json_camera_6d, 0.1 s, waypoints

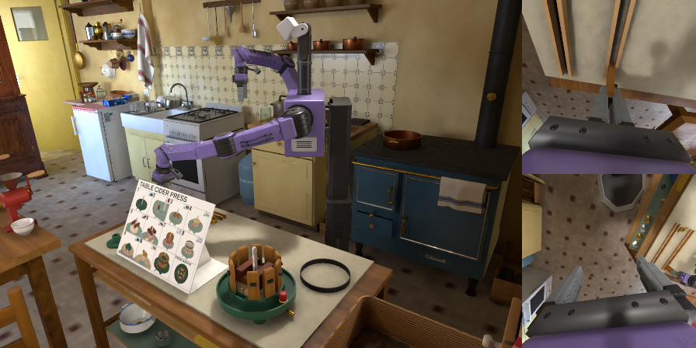R -94 -393 1929, 4 94 35, -14 35 -93, 94. L -457 90 1749, -16 85 49, -63 30 -72, 11. Base. Camera 794, -4 -94 -35
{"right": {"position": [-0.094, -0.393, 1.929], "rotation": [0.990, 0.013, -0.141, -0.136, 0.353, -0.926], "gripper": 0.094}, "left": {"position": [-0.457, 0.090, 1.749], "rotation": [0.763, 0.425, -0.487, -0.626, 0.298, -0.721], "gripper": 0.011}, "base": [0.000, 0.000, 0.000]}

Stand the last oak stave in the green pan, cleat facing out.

{"right": {"position": [-0.093, -0.393, 1.929], "rotation": [0.990, 0.013, -0.140, -0.136, 0.353, -0.926], "gripper": 0.094}, "left": {"position": [-0.458, 0.059, 1.735], "rotation": [0.762, 0.421, -0.492, -0.628, 0.296, -0.720], "gripper": 0.000}, "base": [0.000, 0.000, 0.000]}
